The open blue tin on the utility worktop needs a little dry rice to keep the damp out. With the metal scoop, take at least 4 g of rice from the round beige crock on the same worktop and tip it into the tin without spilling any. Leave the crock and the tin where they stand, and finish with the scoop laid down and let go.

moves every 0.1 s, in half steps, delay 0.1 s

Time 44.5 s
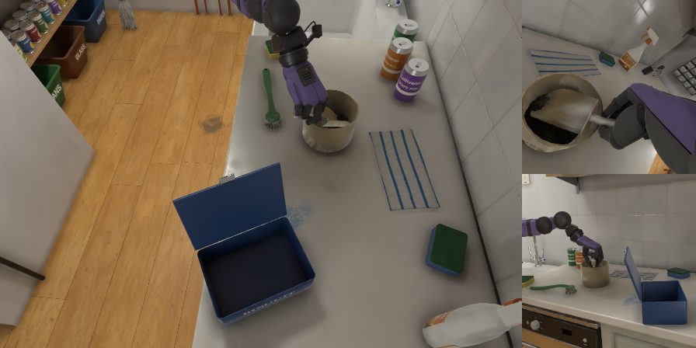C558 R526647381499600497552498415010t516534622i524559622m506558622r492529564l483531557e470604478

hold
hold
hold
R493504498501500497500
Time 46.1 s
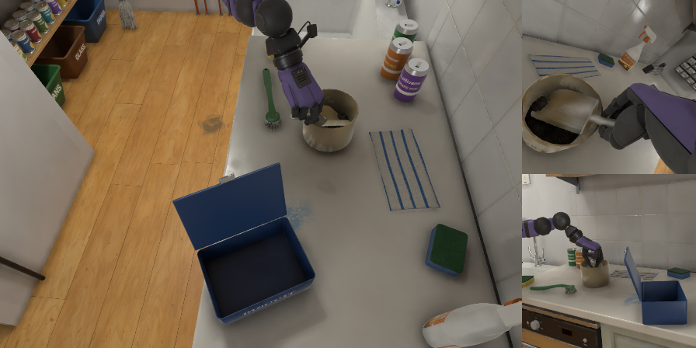C558 R525647381506600500551497414010t516534622i524559622m506558622r492529564l483531557e467604477

hold
hold
hold
hold
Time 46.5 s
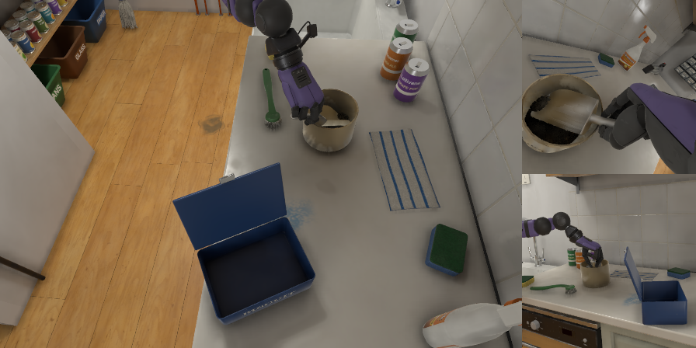C558 R525647381506600500551497414010t516534622i524559622m506558622r492529564l483531557e467604477

hold
hold
hold
hold
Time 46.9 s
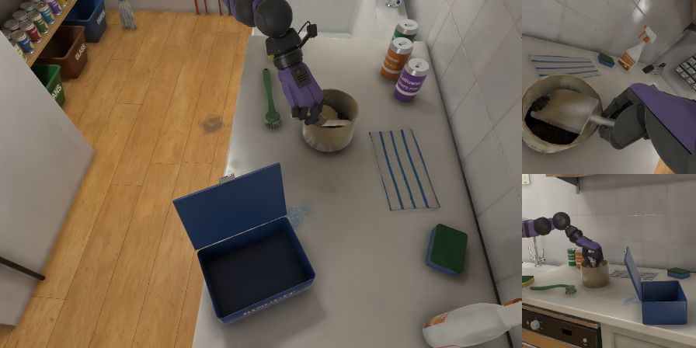C558 R525647381506600500551497414010t516534622i524559622m506558622r492529564l483531557e467604477

hold
hold
hold
hold
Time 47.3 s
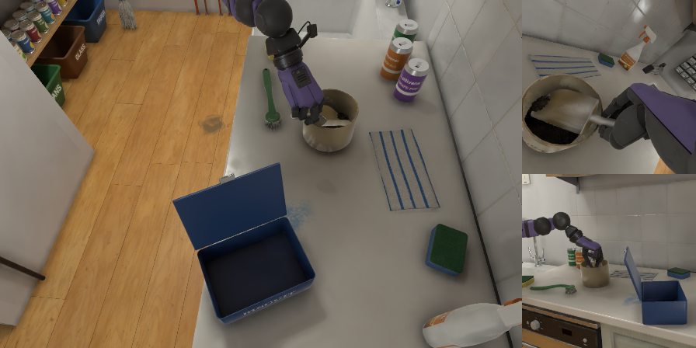C558 R525647381506600500551497414010t516534622i524559622m506558622r492529564l483531557e467604477

hold
hold
hold
hold
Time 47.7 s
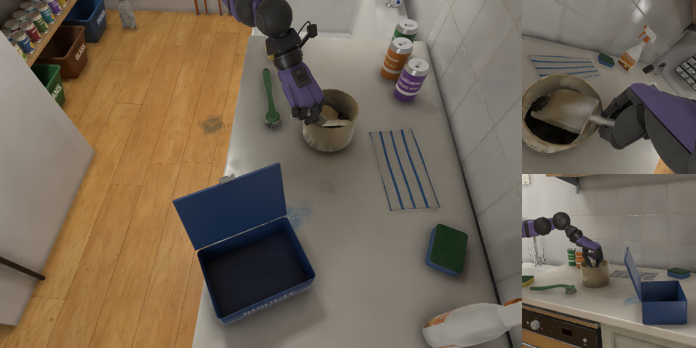C558 R525647381506600500551497414010t516534622i524559622m506558622r492529564l483531557e467604477

Rt500520492m500493496
hold
hold
hold
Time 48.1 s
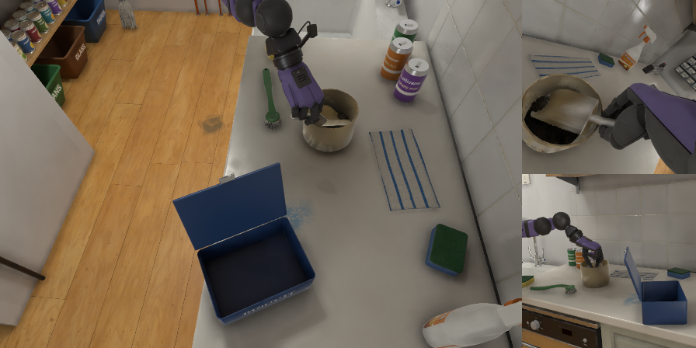C558 R525647381506600500551497414010t515534622i524559622m506558622r492529564l483531557e467604477

hold
hold
hold
hold
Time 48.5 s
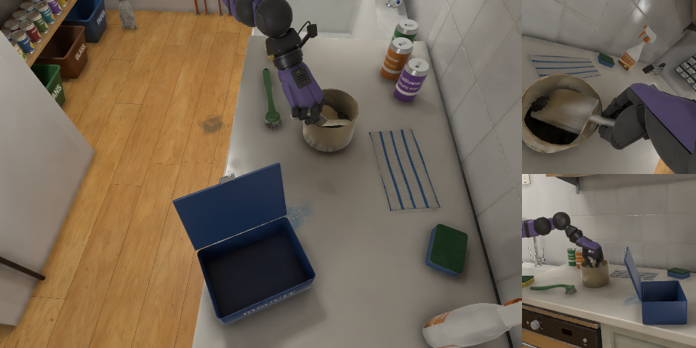C558 R525647381506600500551497414010t515534622i524559622m507558622r492529564l483531557e467604477

hold
hold
hold
hold
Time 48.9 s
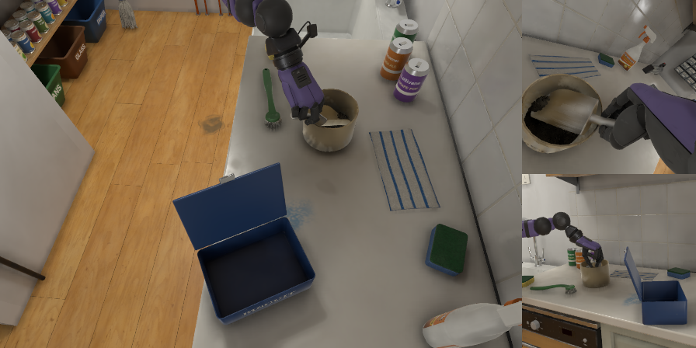C558 R525647381506600500551497414010t515534622i524559622m507558622r492529564l483531557e467604477

hold
hold
hold
R498488501
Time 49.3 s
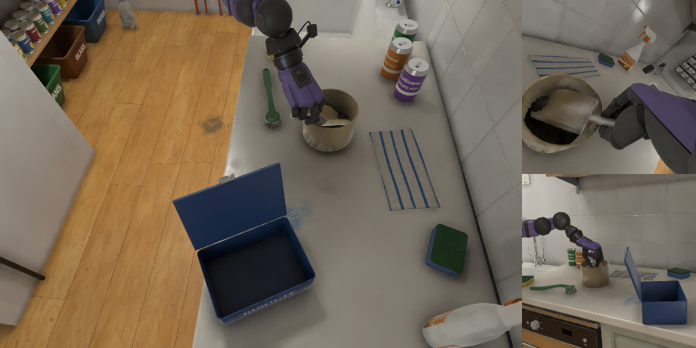C558 R525647381506600500551497414010t515534622i524559622m507558622r492529564l483531557e467604477

R497472499499498498500
R496466495500498494500
R493472492503500489500
R489484491507500483500
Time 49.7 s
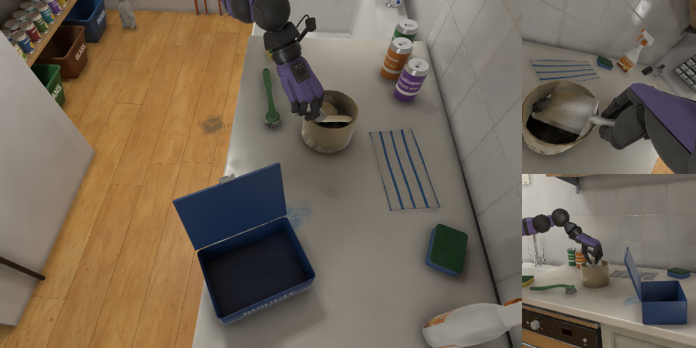C558 R525642381508600501552496414010t515534622i523559622m507558622r492529564l483531557e466603476

R488492489512500479500t503520492m499493497
R484502490515500476500
R481506494515502474500
R474508498512508473500
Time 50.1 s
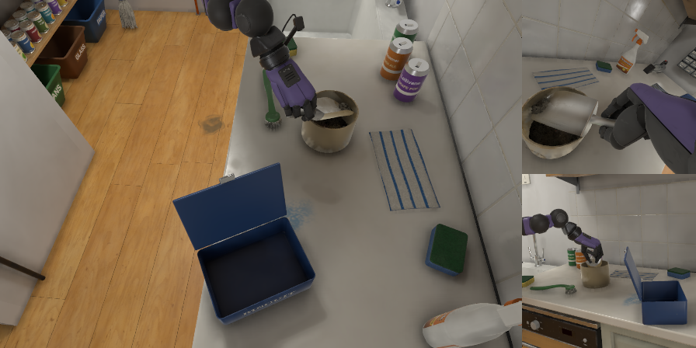C558 R522641379522597508551496414010t514533622i523558622m506558622r492529564l483531557e461600470

R469508502512510471500
R466508505511512469500
R464508505509514470500
R466510507509514470500
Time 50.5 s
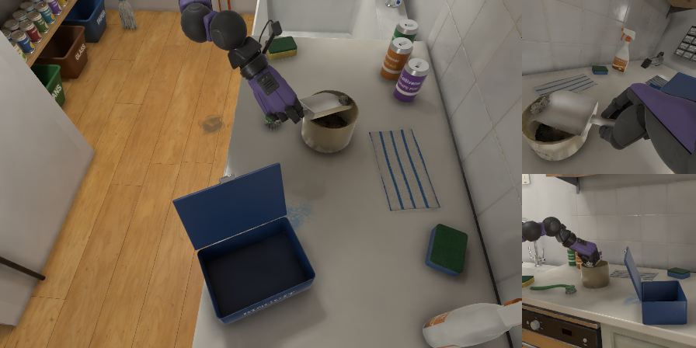C558 R516642380543590513543493410010t514533622i523558622m506558622r492529564l483531557e453601470

R468508506508514468500
R470510505508512466500
R473510507508512466500
R475510506508514466500
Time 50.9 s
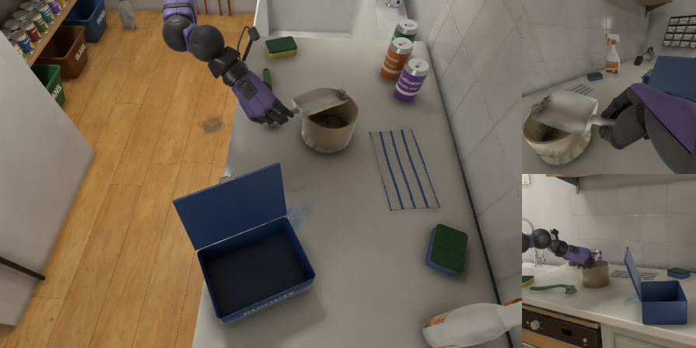C558 R511644382563577513532490406010t514533622i523558622m506558622r492529564l483531557e447605474

R479510507507514464500
R485512511507512464500
R489510510508512466500
R495510512507512468500
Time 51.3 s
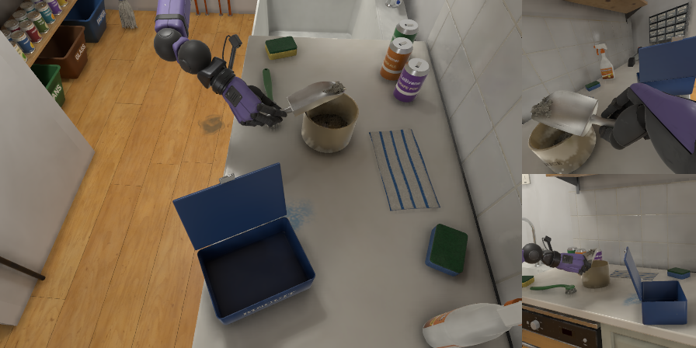C558 R507645383581558510520488403010t514533622i523558622m506558622r492529564l483531557e442609478

R499508511508512472500
R502506512505508477500t504521492i498488496
R502502508503506484500
R501502504503504491500
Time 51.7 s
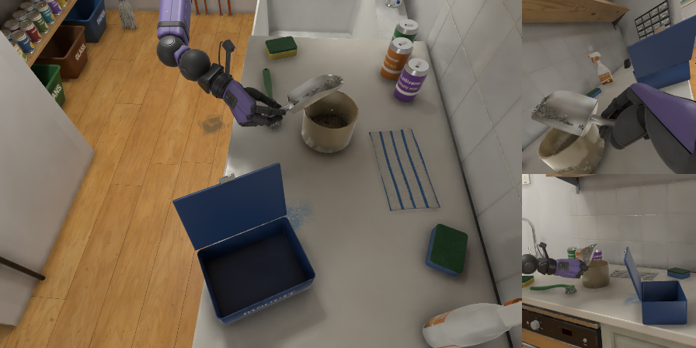C558 R507646385591542506511489401010t515533622i524558622m506558622r492529564l483531557e441612482

hold
R499498498
hold
hold
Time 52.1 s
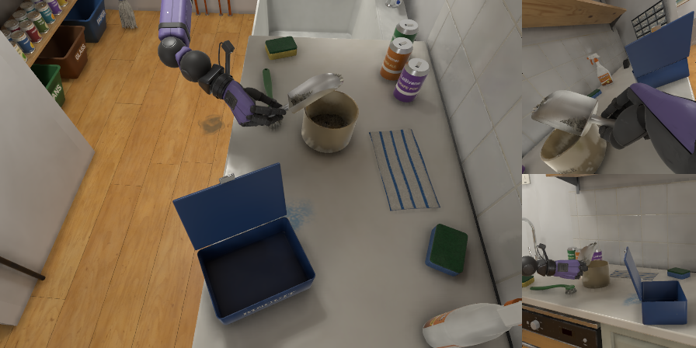C558 R508646386592539505510490401010t515533622i524558622m506558622r492529564l483531557e441612483

hold
hold
hold
R497492497497500505500
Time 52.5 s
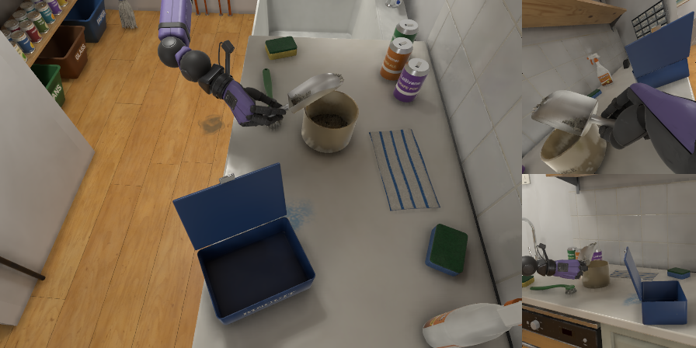C558 R508646386592539505510490401010t515533622i524558622m506558622r492529564l483531557e441612483

R491484492496500514500
R486476488494500521500
R480468485494500525500
R475462481494500527500
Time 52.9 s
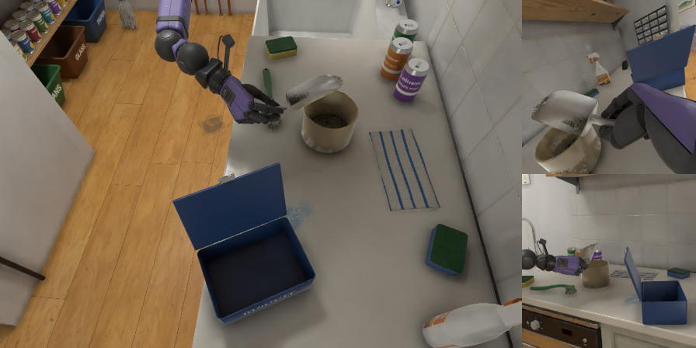C558 R505643384587549504511488401010t515533622i524558622m506558622r492529564l483531557e441613484

R467456475494502527500
R448452469495504516500
R428448467494506506500
R417444470494508500500
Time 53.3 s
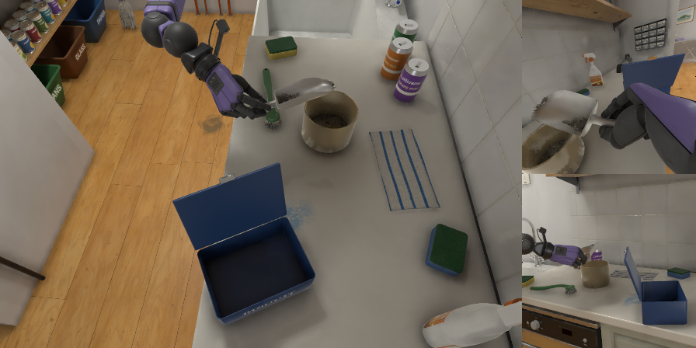C558 R496635378578562500511486402010t515533622i524558622m506558622r492529564l483531557e440611482

R419438478496508499500
R422432487498510501500
R425430495498512501500t505521491
R435432502499512503500
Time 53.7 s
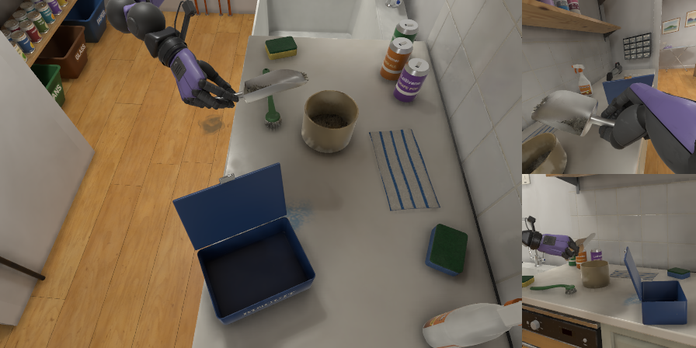C558 R479621374578563492504483401010t515533622i524558622m506558622r492529564l483531557e433609479

R445436505499510503500
R459446505499506503500
R470462505499504503500
R486478502
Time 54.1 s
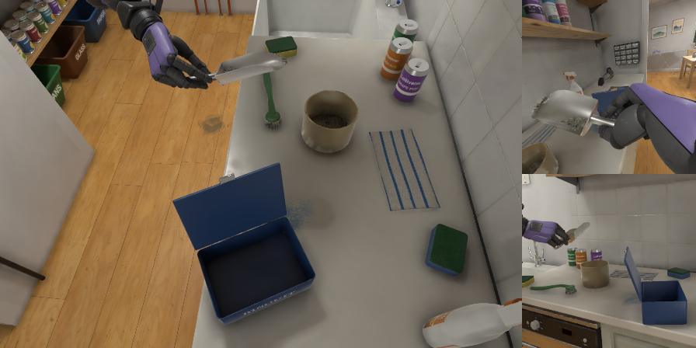C558 R468609375576564487498482402010t515534622i524558622m506558622r492529564l483531557e428608479

hold
R500500500
hold
hold
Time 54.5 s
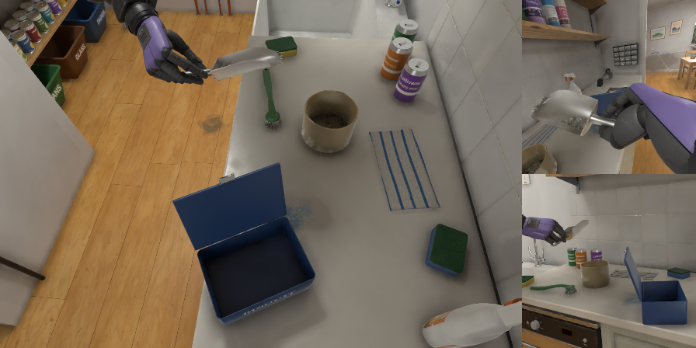C558 R467608376575565486497482402010t515534622i524558622m506558622r492529564l483531557e427608478

B501500500
B506500500
B515500500
B526501500
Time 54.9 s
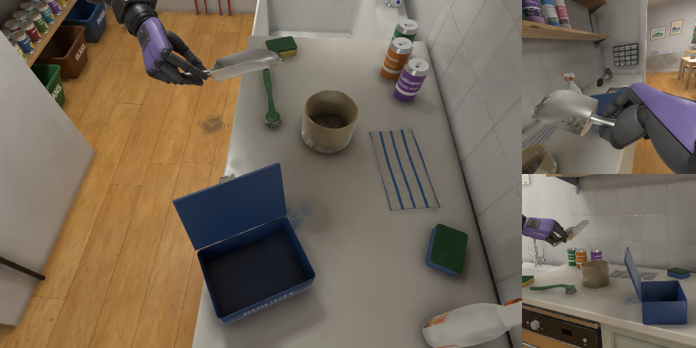C558 R467608374575565486497482402010t515534622i524558622m506558622r492529564l483531557e427608478

B537501500
B547500500
B555500500
B561500500
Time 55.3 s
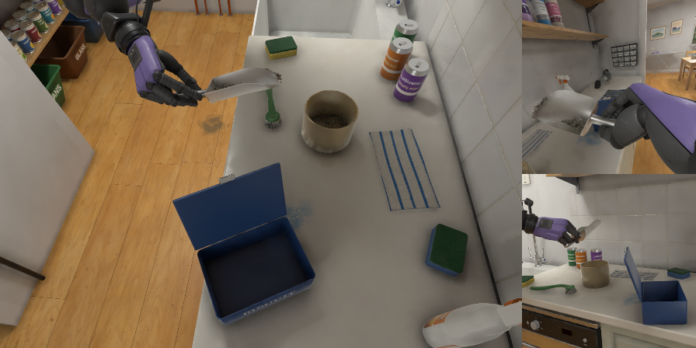C558 R466608358575564486497482402010t515534622i524558622m506558622r492529564l483531557e426608464

B566500500
B569501500
B570501500
B569500499
